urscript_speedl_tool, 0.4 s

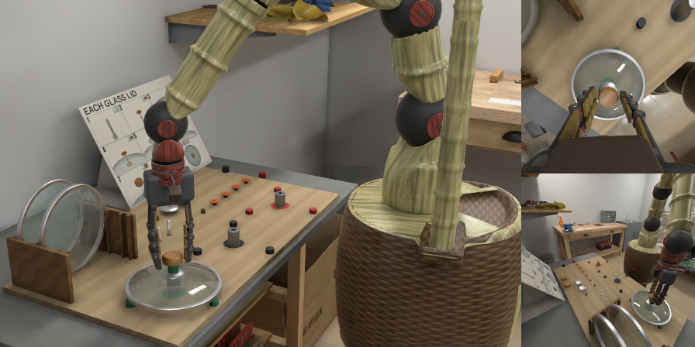R -174 666 1248, 0 100 0, 95 0 30, 49. Base. Camera 772, 0 37 93, 100 -1 0

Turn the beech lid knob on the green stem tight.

speedl(in_tool([0.000, 0.000, -0.002, 0.00, 0.01, -1.94]), a=5)
rq_move(161)
set_base([0.000, 0.000, 0.000])
